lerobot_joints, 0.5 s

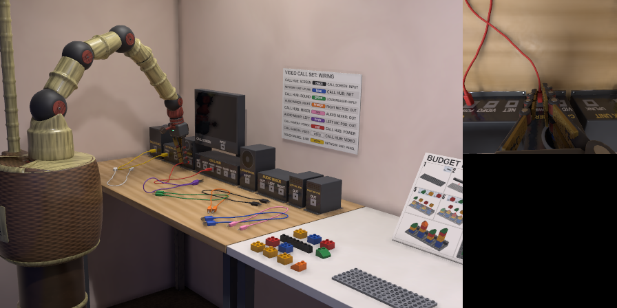R joints -11 39 25 75 -6 32 19, 737 129 855, 18 -2 -98, 6 100 -1, 11. Torso joints 245. Base. Camera -859 -1936 1451, 66 72 -21, 74 -68 0
{"j1.pos": -11.4, "j2.pos": 39.0, "j3.pos": 24.7, "j4.pos": 74.6, "j5.pos": -5.6, "j6.pos": 31.7, "j7.pos": 19.2, "grip.pos": 8, "t1.pos": 245.0, "forward.pos": 0.0, "left.pos": 0.0, "turn_left.pos": 0.0}

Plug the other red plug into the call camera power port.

{"j1.pos": -11.1, "j2.pos": 40.4, "j3.pos": 23.9, "j4.pos": 72.8, "j5.pos": -5.4, "j6.pos": 32.3, "j7.pos": 18.8, "grip.pos": 0, "t1.pos": 244.9, "forward.pos": 0.2, "left.pos": 0.0, "turn_left.pos": 0.0}
